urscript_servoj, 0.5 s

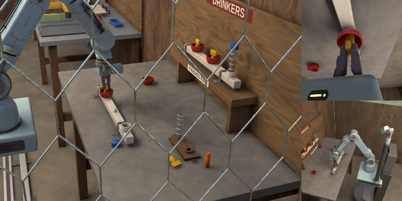R joints -11 30 3 118 -13 37 -83, 490 98 93, 1 -1 -100, -100 0 -1, 9. Torso joints 497. Base. Camera 151 -1421 787, 30 84 -44, 94 -33 1
servoj([-0.1945, 0.5256, 0.0447, 2.0610, -0.2265, 0.6390, -1.4534])
rq_move(224)
set_torso([0.497])
set_base([0.000, 0.000, 0.0000])

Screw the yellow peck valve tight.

servoj([-0.4222, 0.5426, -0.2417, 2.0528, 0.0523, 0.6581, -0.6796])
rq_move(236)
set_base([0.000, 0.000, -0.0001])
